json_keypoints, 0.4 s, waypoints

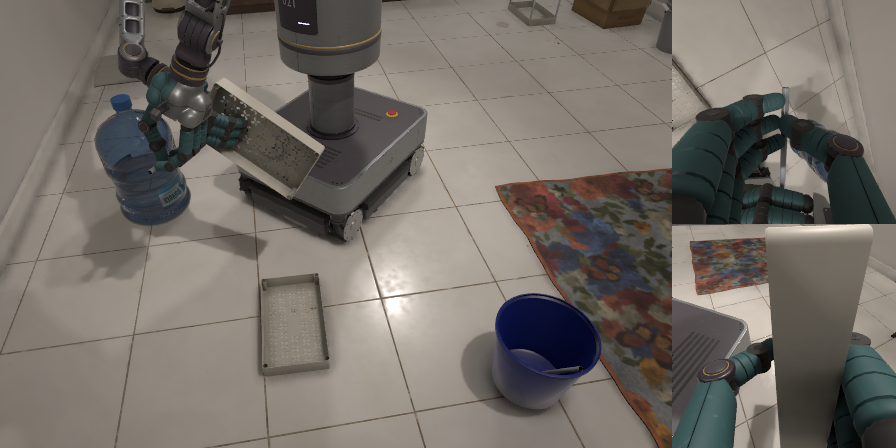R 513 34 538, -22 85 -48, 95 30 10, 0, tips 0 -17 231, 37 7 229, 0 8 230, -37 9 230. L 744 9 572, 30 -34 -89, 26 -87 42, 0, tips 0 5 227, 37 -11 231, 0 -17 233, -37 -10 231. Camera 1332 999 1291, -59 -44 -68, -58 81 -2
{"right": {"points": [538.8, -68.1, 595.3, 503.1, 31.1, 537.2, 522.1, 37.1, 539.3], "thumb": [0.0, -17.1, 231.0], "index": [36.8, 7.5, 229.4], "middle": [0.0, 8.0, 229.8], "ring": [-36.8, 8.9, 229.8]}, "left": {"points": [708.3, 49.8, 679.5, 746.9, 0.6, 576.6, 741.7, 18.0, 568.3], "thumb": [0.0, 5.3, 227.4], "index": [36.8, -10.6, 231.0], "middle": [0.0, -17.1, 233.2], "ring": [-36.8, -9.7, 230.6]}}

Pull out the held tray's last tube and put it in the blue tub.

{"right": {"points": [538.5, -68.2, 594.8, 503.8, 31.8, 537.4, 522.8, 37.6, 539.4], "thumb": [0.0, -3.5, 229.3], "index": [36.9, -3.4, 226.6], "middle": [0.0, -2.0, 226.9], "ring": [-36.9, -1.7, 227.4]}, "left": {"points": [709.9, 45.4, 680.4, 748.6, -4.2, 577.7, 744.0, 13.4, 569.4], "thumb": [0.0, 7.3, 227.4], "index": [36.9, -9.2, 230.5], "middle": [0.0, -7.3, 229.7], "ring": [-36.9, -4.7, 228.6]}}
